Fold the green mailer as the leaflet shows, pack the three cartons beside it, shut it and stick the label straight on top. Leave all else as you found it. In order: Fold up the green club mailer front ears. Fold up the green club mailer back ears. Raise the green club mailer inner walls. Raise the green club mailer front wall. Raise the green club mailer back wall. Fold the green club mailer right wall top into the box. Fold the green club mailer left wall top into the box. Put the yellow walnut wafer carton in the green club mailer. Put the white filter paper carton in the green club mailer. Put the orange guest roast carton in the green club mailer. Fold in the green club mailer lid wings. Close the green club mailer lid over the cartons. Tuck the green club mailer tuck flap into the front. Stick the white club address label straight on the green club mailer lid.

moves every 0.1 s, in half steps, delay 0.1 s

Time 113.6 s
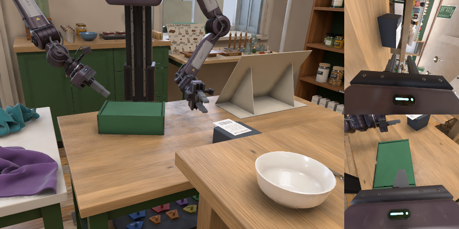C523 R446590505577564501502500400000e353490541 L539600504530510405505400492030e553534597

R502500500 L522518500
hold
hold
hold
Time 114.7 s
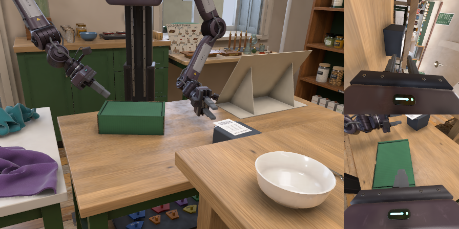C523 R446591505577564502502500400000e353490541 L544604503534511407506401491030e549537599

L520506447
L521506443
L517506454
L512502470
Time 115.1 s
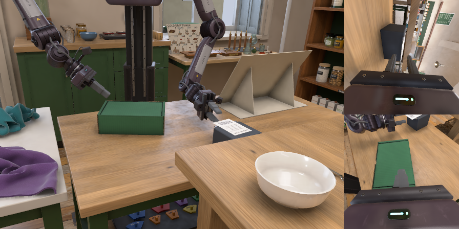C523 R446591505577564502502500400000e353490541 L547605494534510407506401491029e547538594

L504500487500500500475
L501498496
hold
hold
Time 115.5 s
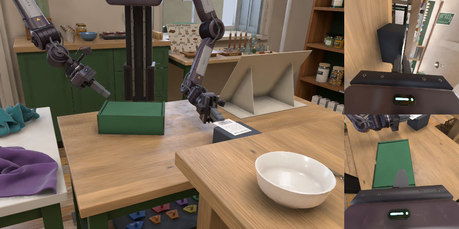C523 R446591505577564502502500400000e353490541 L549606489534510407506401491001e546538591

hold
L499498504
L496492509
L491484517
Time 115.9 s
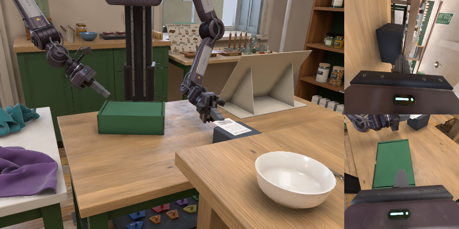C523 R446591505577564502502500400000e353490541 L549605489534510407505401491000e546538591

L487474526
L484458532
L473446538
L441442546500502500500
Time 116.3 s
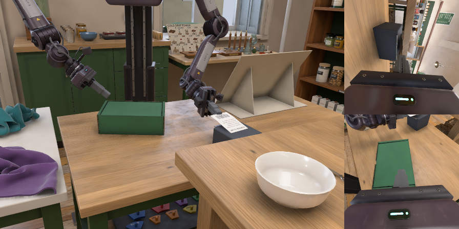C523 R446591505577564502502500400000e353490541 L546599494534511407506401491000e552535595

L409440552500508500500e497498550
L387454552498518500500e481504562
L375468548498526500500e476506551
L372480544498530500500
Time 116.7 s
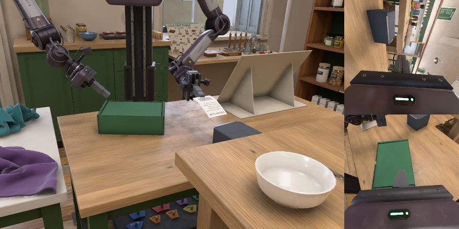C523 R446591505577564502502500400000e353490541 L528588504528511405505401490000e553534606

L370490541498532500500
L370500541498532500500
L368506541500532500500
L372514542500532500500
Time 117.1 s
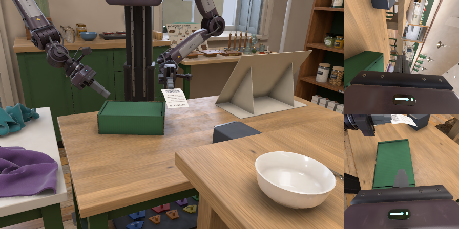C523 R446591505577564502502500400000e353490541 L499585514505511401503401489000e548535611

L373524540498530500500
L375534538498522500500
L386536536500514500500
L431522524
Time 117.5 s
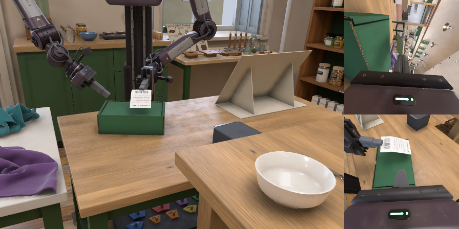C523 R446591505577564502502500400000e353490541 L471591522484510402500401490000e537540611

L478506508
L502502502
Le506500489
hold
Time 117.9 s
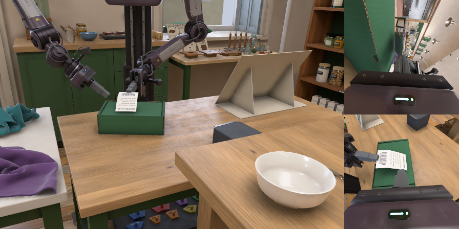C523 R446591505577564502502500400000e353490541 L461594525482510402500401489000e530541611

hold
hold
hold
L504498503
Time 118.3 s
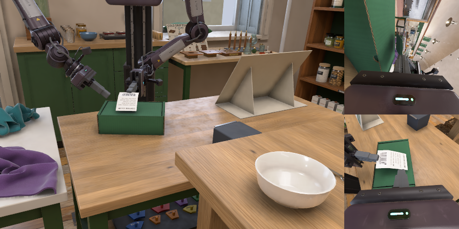C523 R446591505577564502502500400000e353490541 L461594525482511402500401489000e531542610

L506498503
hold
hold
hold
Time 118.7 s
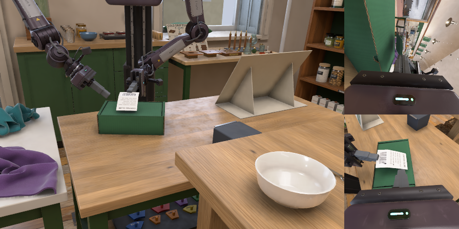C523 R446591505577564502502500400000e353490541 L462594525482511402500401489000e531542610

R530510501 L501518504500502502500
R559522499 L501536508
R571530501 L503536507
R565532502 L503526507
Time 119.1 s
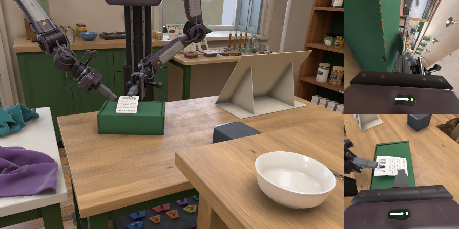C523 R454594504577564502502500400000e358493538 L461599526481510402500401489000e529542610

R548532503 L501514504
R528532503
R511528504
R504522503 L500498502500500500512
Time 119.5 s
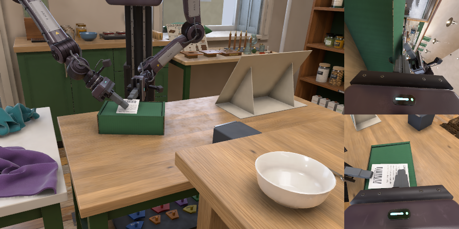C523 R463602505577564502502500400000e367500535 L462601526481510402501401489000e526542610

R502512502 L500494502
L502492502
L502494502
hold
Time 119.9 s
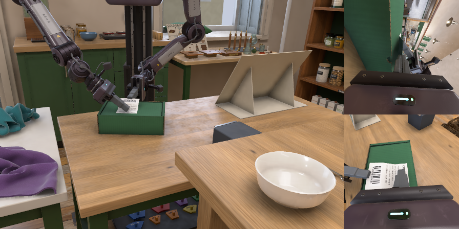C523 R464603505577564501502500400000e368502535 L462601526481511402500401489001e527542610

hold
hold
hold
hold
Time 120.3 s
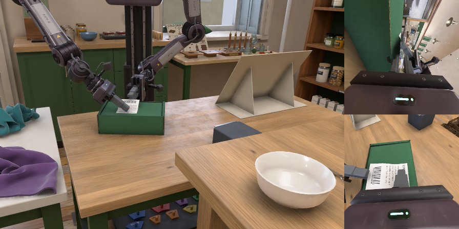C523 R464603505577564501502500400000e368502535 L462600526481510402501401489012e527542610

hold
hold
L505498519
L507496538
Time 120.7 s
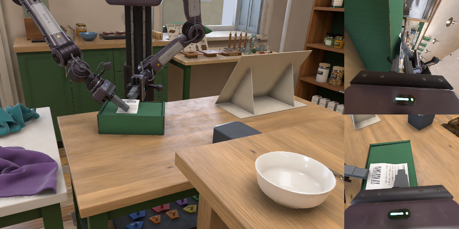C523 R464603505577564501502500400000e368502535 L462600526481510402501401489012e527542610

L512490559
L518478570500500500528
R499492508 L534456561
R497480516 L546432547
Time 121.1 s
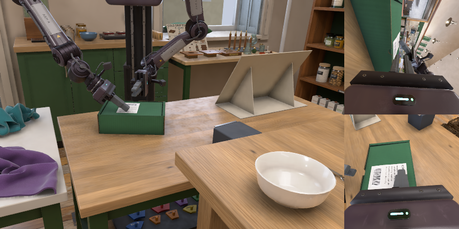C523 R463603505577564501502500400000e368502535 L465597539481511402500401489012e531540616

R500482533 L550418538e582458531
R501496549 L544414535e574454530
R501510541 L537432529e556462518
R498518522 L527458521e536472517
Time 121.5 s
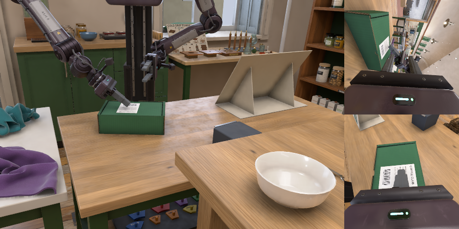C523 R463601512577564502502500400000e364500537 L475579547481512403500401488040e548531623

R499516508 L514478511e516484513
R500508500
R499492506
R499480518
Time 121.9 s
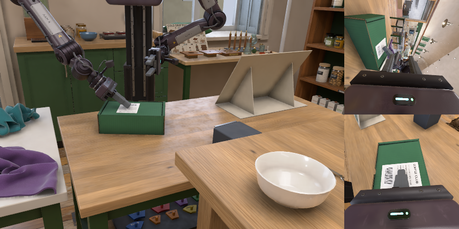C523 R463604514577564501502500400000e365502537 L478575549481511402500401489040e553527626

R499482536e485486503
R498496553
R498514542
R500524522
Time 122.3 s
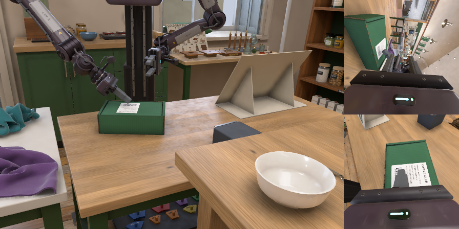C523 R463602522577564501502500400000e361500539 L478575549481511402500401489040e552527626

R501518508
hold
hold
hold
R486482499
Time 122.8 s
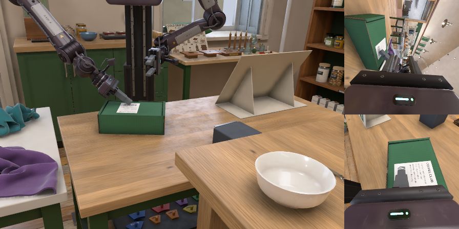C523 R463604524577564502502500400000e362502539 L478576549481511402500401489040e552527626

R470454497500500502540
R445428488500498500540
R418420483500498500540
R404416480500500500540
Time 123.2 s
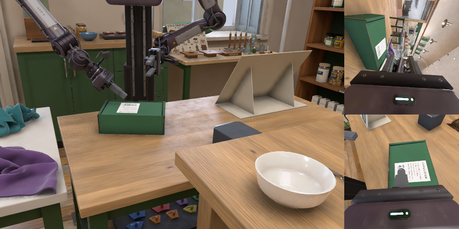C523 R456595522577564502502500400003e355495542 L478576549481511402500401489040e552527626

R404422482500500500540
R415440486500500500528
R433460490e465476548
R465480494
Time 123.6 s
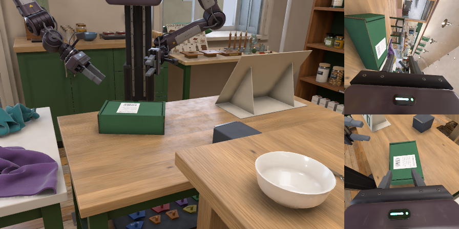C523 R435579518576564501502499400060e340480553 L478575549481511402500401489040e552527626

R490492498
hold
hold
hold
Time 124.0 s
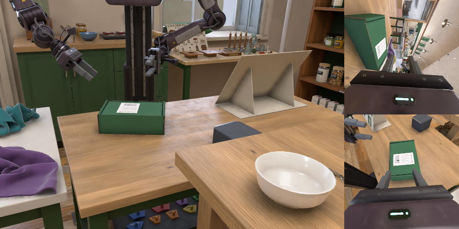C523 R430576517577564501502500400060e338479557 L478575549481511402500401489040e552528626

hold
hold
R502500502
hold
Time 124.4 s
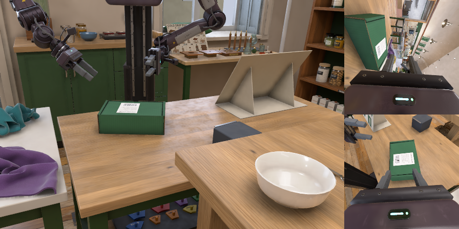C523 R431576517577564501502500400060e338479557 L478575549481511402500401489040e552527626

hold
hold
hold
hold
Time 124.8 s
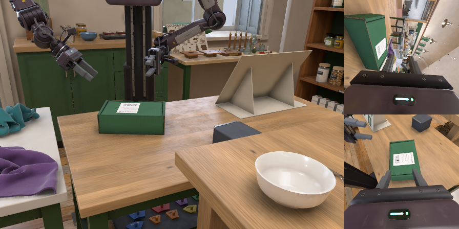C523 R431576517577564501502500400060e338479557 L478576549481511402500401489040e552527626

done
